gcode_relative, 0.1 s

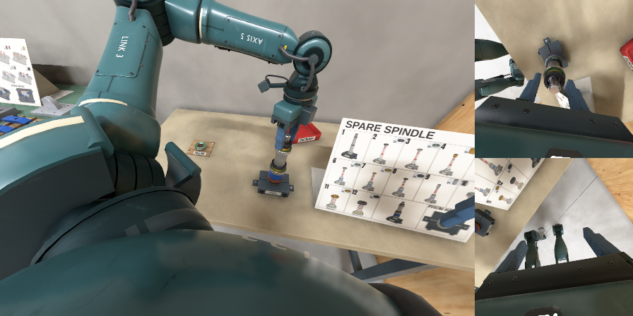R 387 -155 274, 0 0 -100, 0 -100 0, 110. L 420 211 226, 1 0 -100, 100 -2 1, 50. Base. Head 46 46. Camera 85 58 510, 48 50 -72, 72 -69 0

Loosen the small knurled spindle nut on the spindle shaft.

T2 G91 G1 X0.4 Y0.5 Z0.2 A0.0 B-0.1 C-6.8 S49.7
